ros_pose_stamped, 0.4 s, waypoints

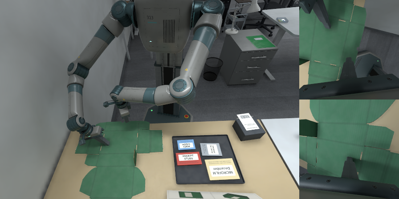R 612 -258 15, -9 34 -94, 25 -90 -35, 0. L 456 -172 74, -1 -4 -100, -80 -60 3, 0. Base. Camera 924 197 883, -62 -25 -74, -28 96 -9
right_pose: {position: {x: 0.6123, y: -0.2576, z: 0.0148}, orientation: {x: -0.975, y: -0.131, z: 0.024, w: 0.177}}
right_gripper: {position: 0.0000}
left_pose: {position: {x: 0.4557, y: -0.1718, z: 0.0738}, orientation: {x: 0.894, y: -0.448, z: 0.006, w: 0.018}}
left_gripper: {position: 0.0000}
base: {forward: 0.0000, left: 0.0000, turn_left: 0.000}

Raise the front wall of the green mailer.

right_pose: {position: {x: 0.6115, y: -0.2564, z: -0.0052}, orientation: {x: -0.976, y: -0.132, z: 0.021, w: 0.172}}
left_pose: {position: {x: 0.4020, y: -0.1947, z: 0.0209}, orientation: {x: 0.793, y: -0.609, z: 0.000, w: 0.001}}
left_gripper: {position: 0.0009}
base: {forward: 0.0002, left: 0.0000, turn_left: 0.000}
